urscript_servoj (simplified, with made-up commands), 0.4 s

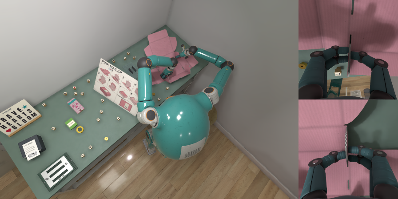R joints 76 79 -56 102 70 -60 126, 605 -315 851, 46 8 -88, 18 -98 0, 0, tips 0 -9 129, 12 5 130, -12 5 130. L joints 134 19 -107 88 -70 61 8, 435 -107 849, 7 1 -100, 17 -99 0, 0, tips 0 10 129, 12 -5 130, -12 -5 129. Torso joints 412. Base. Camera -203 461 2133, 34 -25 -91, -35 -93 12
right: servoj([1.3259, 1.3796, -0.9837, 1.7763, 1.2297, -1.0475, 2.1974])
right: rq_move(255)
right: set_thumb([0.000, -0.009, 0.129])
right: set_index([0.012, 0.005, 0.130])
right: set_middle([-0.012, 0.005, 0.130])
left: servoj([2.3340, 0.3302, -1.8616, 1.5313, -1.2263, 1.0625, 0.1428])
left: rq_move(255)
left: set_thumb([0.000, 0.010, 0.129])
left: set_index([0.012, -0.005, 0.130])
left: set_middle([-0.012, -0.005, 0.129])
set_torso([0.412])
set_base([0.000, 0.000, 0.0000])

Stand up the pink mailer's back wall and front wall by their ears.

right: servoj([1.2149, 1.4444, -0.9825, 1.8920, 1.1269, -0.9376, 2.2906])
right: set_thumb([0.000, 0.005, 0.117])
right: set_index([0.012, -0.008, 0.121])
right: set_middle([-0.012, -0.008, 0.121])
left: servoj([2.2540, 0.3189, -1.8711, 1.4161, -1.2225, 1.0684, 0.0404])
left: set_thumb([0.000, -0.006, 0.117])
left: set_index([0.012, 0.008, 0.121])
left: set_middle([-0.012, 0.008, 0.121])
set_torso([0.411])
